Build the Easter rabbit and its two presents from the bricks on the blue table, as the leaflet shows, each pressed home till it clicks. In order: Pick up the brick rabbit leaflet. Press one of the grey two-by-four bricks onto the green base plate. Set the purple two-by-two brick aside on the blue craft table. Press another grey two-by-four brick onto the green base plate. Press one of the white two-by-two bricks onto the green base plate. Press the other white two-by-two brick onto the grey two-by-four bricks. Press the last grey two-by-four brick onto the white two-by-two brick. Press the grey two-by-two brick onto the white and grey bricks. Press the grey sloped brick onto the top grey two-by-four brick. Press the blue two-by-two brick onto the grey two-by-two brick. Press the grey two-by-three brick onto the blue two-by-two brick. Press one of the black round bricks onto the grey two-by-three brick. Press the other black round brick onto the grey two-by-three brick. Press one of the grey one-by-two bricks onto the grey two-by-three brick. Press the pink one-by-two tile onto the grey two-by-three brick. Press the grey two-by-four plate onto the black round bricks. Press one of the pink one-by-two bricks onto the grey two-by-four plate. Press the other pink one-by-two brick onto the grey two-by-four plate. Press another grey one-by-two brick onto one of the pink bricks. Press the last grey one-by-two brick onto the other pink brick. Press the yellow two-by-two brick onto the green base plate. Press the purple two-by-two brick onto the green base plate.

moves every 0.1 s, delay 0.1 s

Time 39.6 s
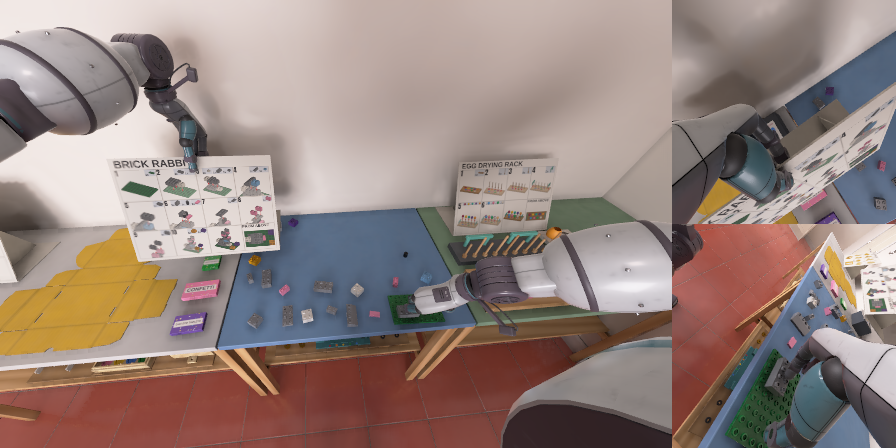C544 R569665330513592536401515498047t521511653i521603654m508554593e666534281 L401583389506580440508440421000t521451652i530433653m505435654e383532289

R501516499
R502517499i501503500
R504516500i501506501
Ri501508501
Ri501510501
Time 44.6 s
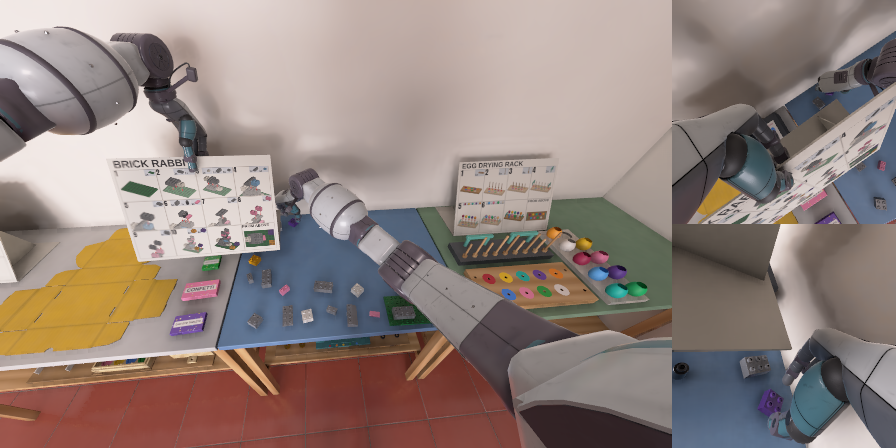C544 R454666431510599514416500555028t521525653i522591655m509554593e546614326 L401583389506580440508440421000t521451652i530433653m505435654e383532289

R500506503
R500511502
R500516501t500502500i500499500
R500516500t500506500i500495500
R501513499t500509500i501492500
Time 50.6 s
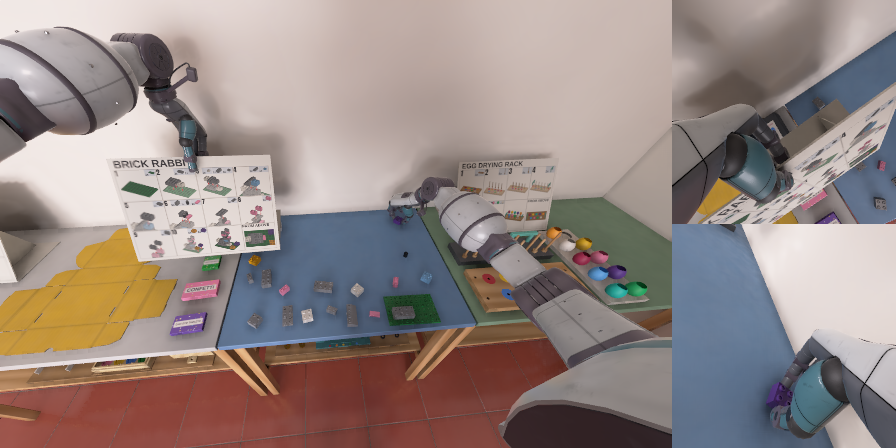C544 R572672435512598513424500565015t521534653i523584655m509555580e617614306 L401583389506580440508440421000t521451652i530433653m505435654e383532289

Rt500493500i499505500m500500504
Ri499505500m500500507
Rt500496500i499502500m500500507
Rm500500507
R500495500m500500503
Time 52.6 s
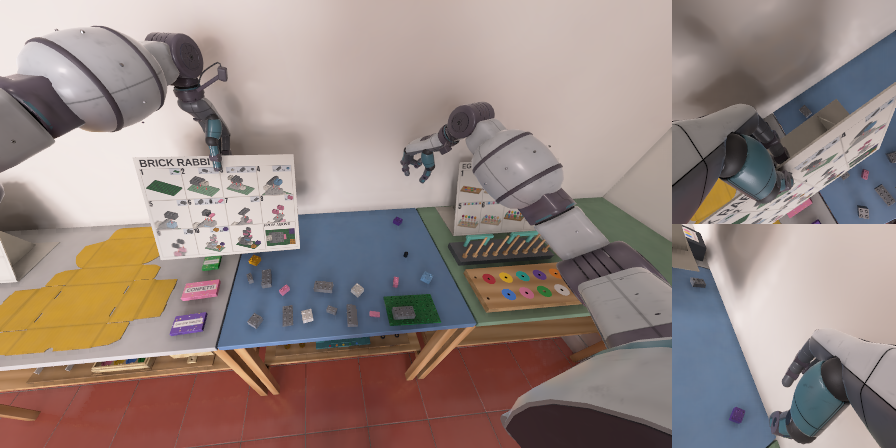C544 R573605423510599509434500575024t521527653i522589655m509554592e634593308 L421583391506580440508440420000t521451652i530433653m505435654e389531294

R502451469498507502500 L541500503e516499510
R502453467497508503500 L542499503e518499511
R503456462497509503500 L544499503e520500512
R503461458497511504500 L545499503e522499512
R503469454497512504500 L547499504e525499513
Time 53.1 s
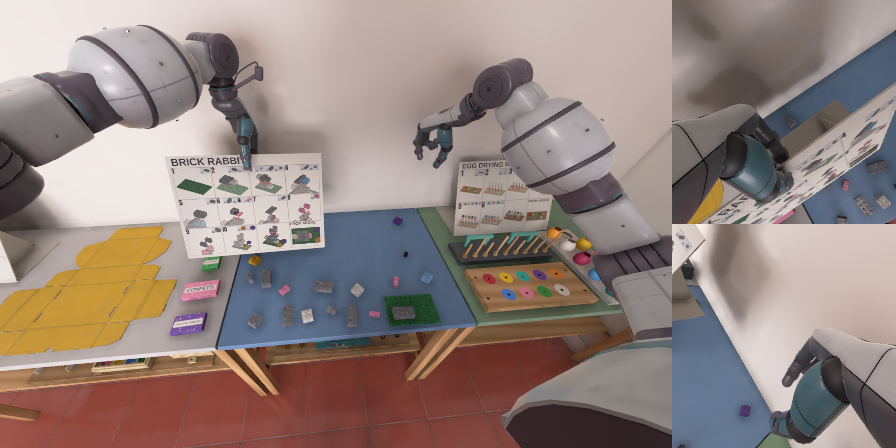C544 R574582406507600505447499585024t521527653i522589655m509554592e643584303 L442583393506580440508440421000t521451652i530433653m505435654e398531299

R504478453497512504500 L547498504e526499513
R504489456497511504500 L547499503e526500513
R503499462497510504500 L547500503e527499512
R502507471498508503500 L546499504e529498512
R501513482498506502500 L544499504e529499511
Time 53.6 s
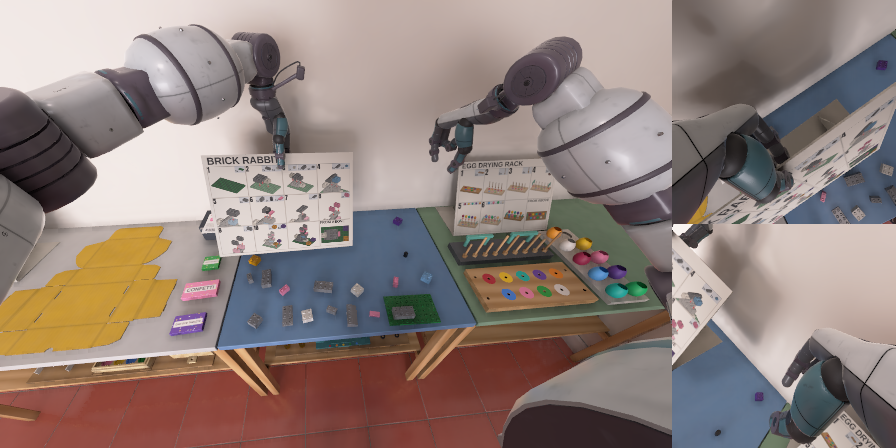C544 R575577386501600502463499593024t521527653i522589655m509554592e653582292 L465583395506580440508440420000t521451652i530433653m505435654e411531306

R501513492498504502500 L543500504e530500511
R500507498 L542499504e530499509
L539499504e530498509
L537499503e529499508
L534500502e527500507
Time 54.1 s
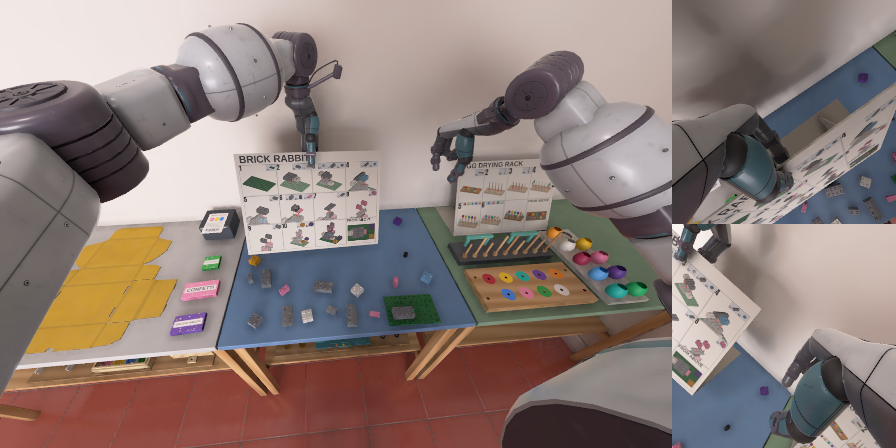C544 R575580383500600500466500594024t521527653i522589655m509554592e653584289 L486583397506580440508440421000t521451652i530433653m505435654e426530311

L531499502e525499505
L527499502e522499504
L524500501e520500504
L520500501e517500503
L516499501e514499501
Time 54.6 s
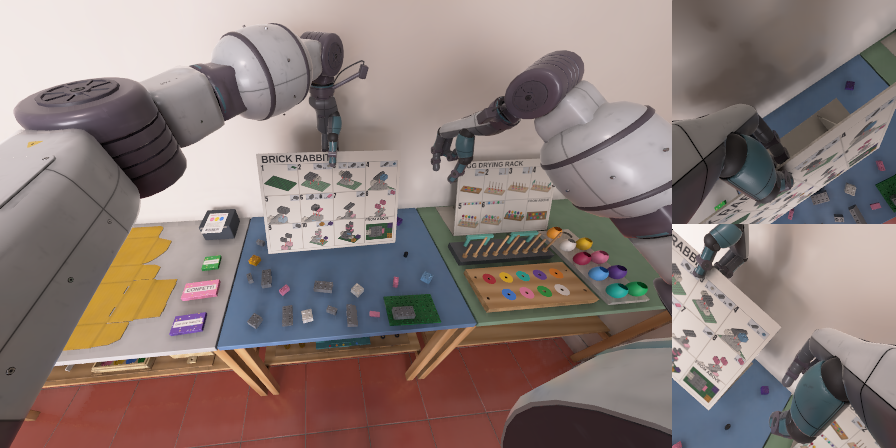C544 R575580383500600500466500594024t521527653i522589655m509554592e653583289 L499583398506580440508440420000t521451652i530433653m505435654e437530313

L511508501
L507525500
L504535501
L502533501
L500527501
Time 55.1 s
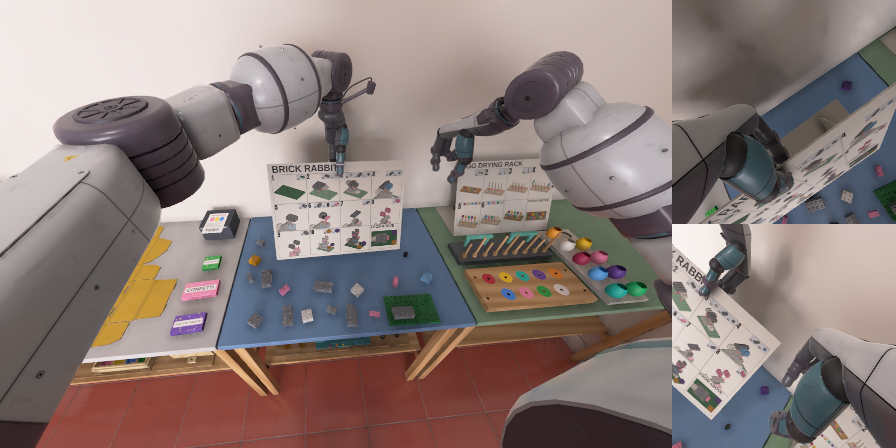C544 R575580383500600500466500594024t521527653i522589655m509554592e654584289 L503594399506580440508440421000t521451652i530433653m505435654e440537314

L500525499e497512499
L500525499500500499500e498511500
L500524500
L499525501
L500527500
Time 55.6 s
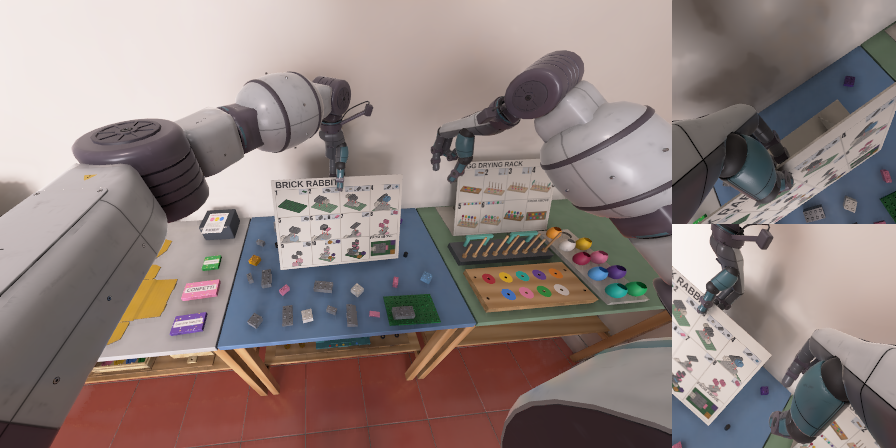C544 R575580383500600500466500594024t521527653i522589655m509554592e653584289 L503607399506580440508440420000t521451652i530433653m505435654e439543314

L500525500
L500523500
L500517500
hold
L501502499
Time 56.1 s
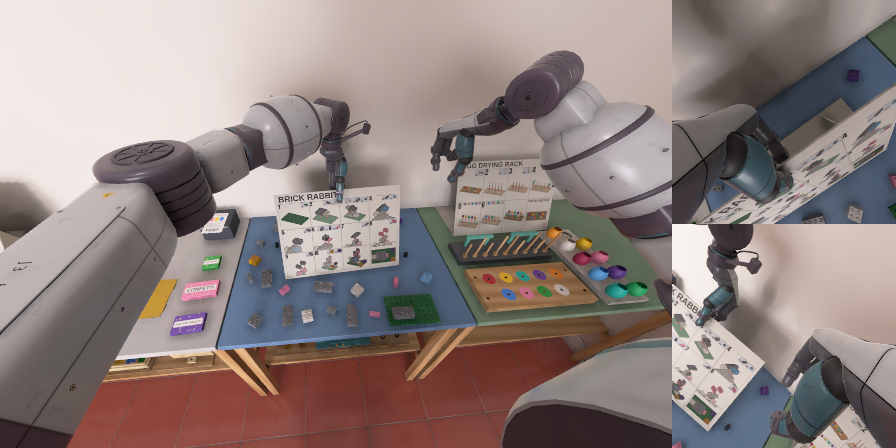C544 R575580383500600500466500594024t521527653i522589655m509554592e653584289 L503617399506580440508440421000t521451652i529433653m505434654e439549314

hold
hold
L500501500
L500502500t500481492i499511495m502510495
L500502500t500493498i500504499m501503499
Lt500501500i501500500m499500500
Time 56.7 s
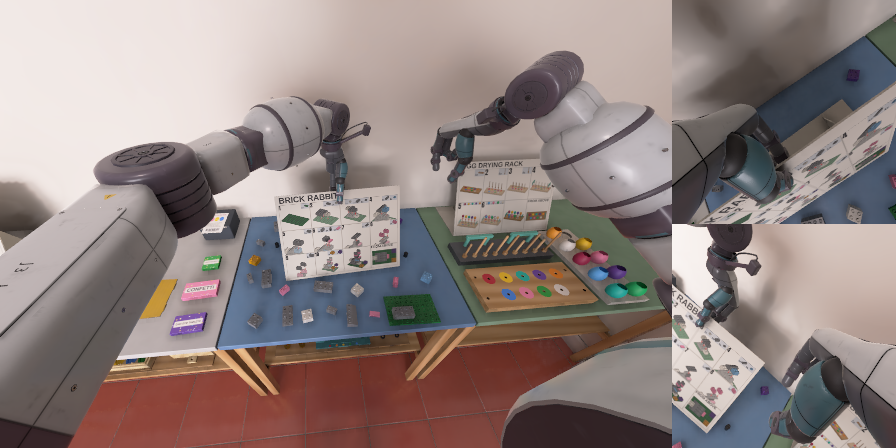C544 R575580383500600500466500594024t521527653i522589655m509554592e653584289 L503618399506580440508440420000t521452652i529433653m506434654e439550314

Li501499500m499499500
hold
Lt500500499i500499500m500499500
Lt500502500i500497500m500497499
Lt500507500i500492500m500490500
Lt500511501i500485501m500488500
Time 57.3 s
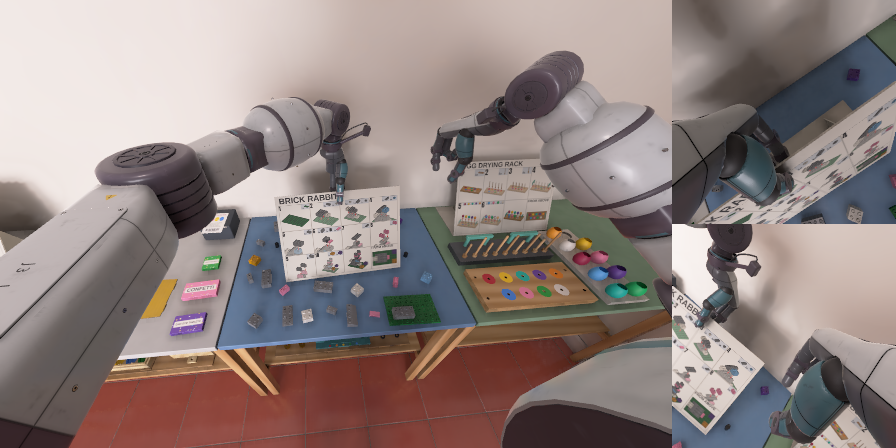C544 R575580383500600500466500594024t521527653i522589655m509554592e653584289 L503618399506580440508440421005t521455652i530429653m504430654e439549314

Lt500512501i500483501m501485500
Lt500510501
Li500496500
Li500501500
Li500503500
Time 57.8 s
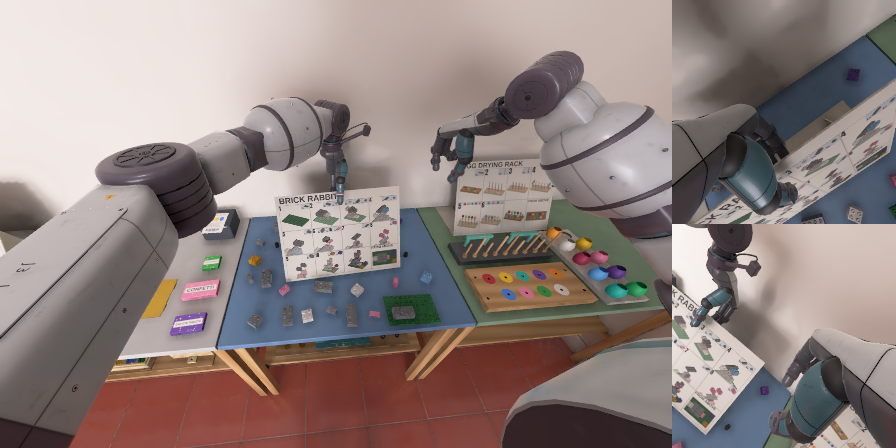C544 R575580383500600500466500594024t521527653i522589655m509554592e653584289 L503618399506580440508440421036t521469654i530412654m505414654e439549314

Li500502500
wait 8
L500497501503500501500
L499492503506500501500e489490499
L499486505511500501500
L498483506515500501500
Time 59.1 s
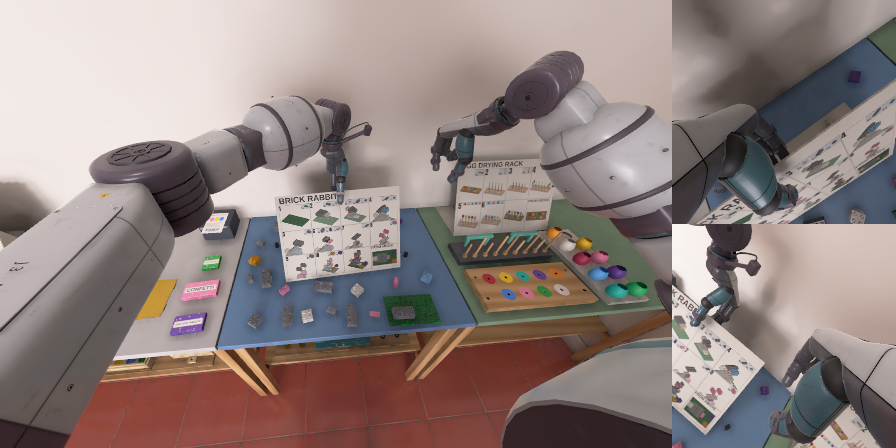C544 R575580383500600500466500594024t521527653i522589655m509554592e653584289 L502616400505583444508444417036t521470654i530414654m505413654e435546313

L499481506517500501500
L499480507518500501500
L500481506518500501500
L500484505519500501500e476483493
L500488503518500501500
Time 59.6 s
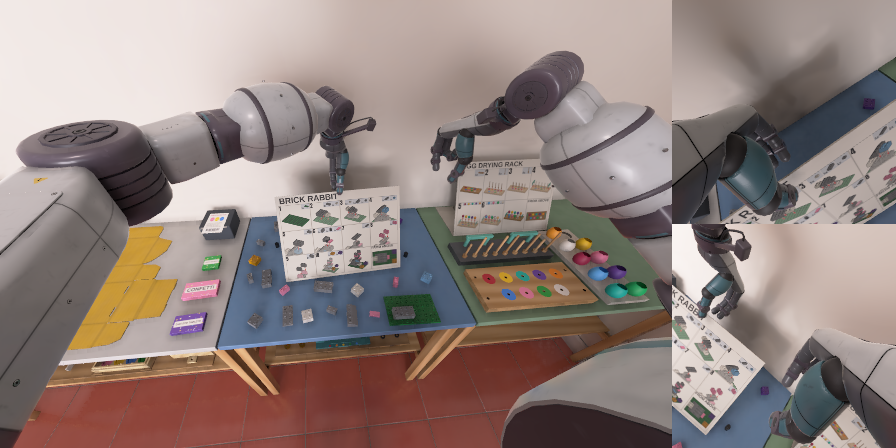C544 R575580383500600500466500594024t521527653i522589655m509554592e653584289 L502607405502596472509472405036t521470654i530414654m505413654e423539311

L499489502517500501500
L500495500511500501500
hold
hold
hold
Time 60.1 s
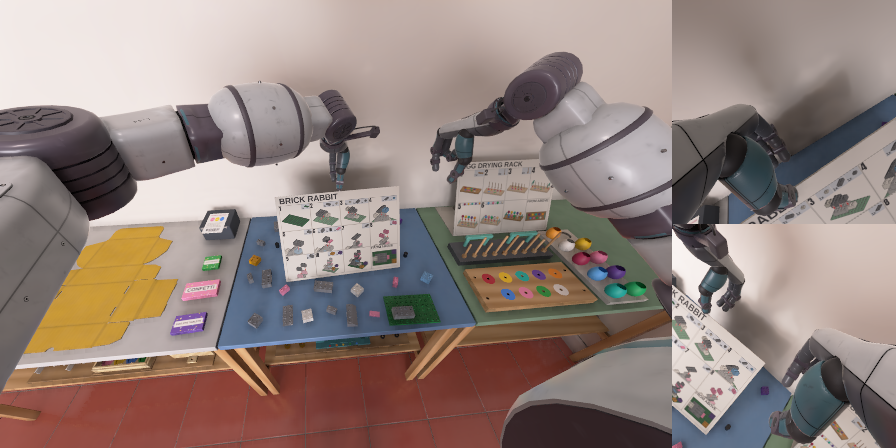C544 R575580384500600500466500594024t521527653i522589655m509554592e653584290 L502604407500600492510492401036t521470654i530414654m505413654e417536309

hold
L497494497500499500500
R500498499t501498501i500502500 L492490494
R499491498500499500500t500494501i499506500 L483489489501498500500
R497483497500496500500t500492500i499509500 L474494484501497500500e472492489
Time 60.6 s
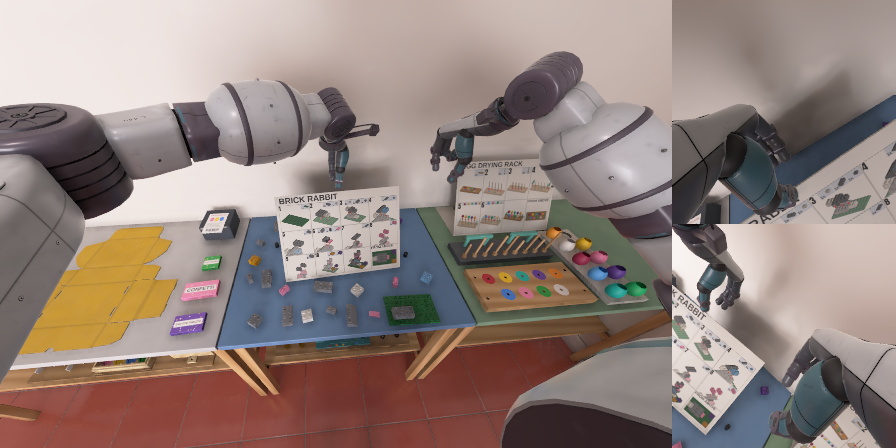C544 R575580383500600500466500594026t521526653i522590655m509554592e653583290 L500602405500600492511492401036t521470654i530414654m505413654e413535307

R490478495500492500500t500490500i500510500 L465496478501497500500e463492484
R482480493500489499500t500489500i500511500 L459495474500497500500e458493480
R470486489500487499500t500490500i500510500 L455494471500497500500e455494476
R460493486500485500500i500506500 L453495470500497500500e454494473
R452502483500484500500 L452496469500497500500e454495470
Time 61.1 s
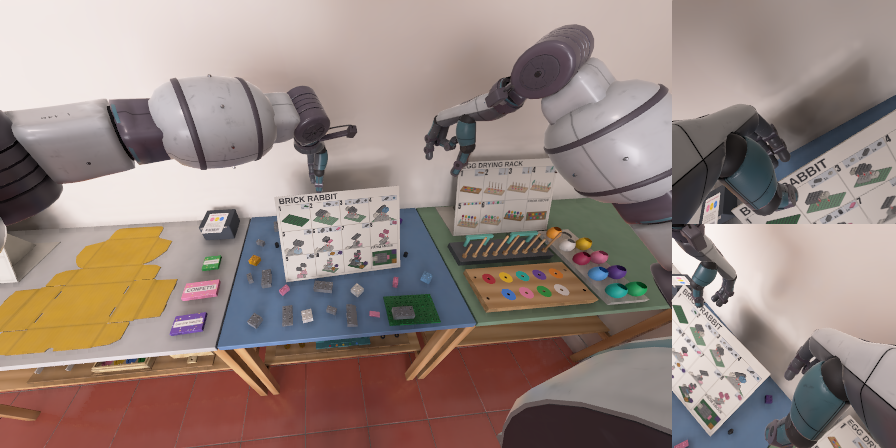C544 R566571380501600500451500587049t521511653i521606655m509554593e650580297 L482599393501600494516494401036t521470654i530414654m505413654e393531296

R449508482500483500500 L452496469500497500500e456495468
R449513482499483500500 L452495469500497500500e458495466
R450517482499483501500 L452495469e460496465
R451521482499483501500 L452495469499498501500e461497463
R453525483500483501500 L452494469500497501500e462498461
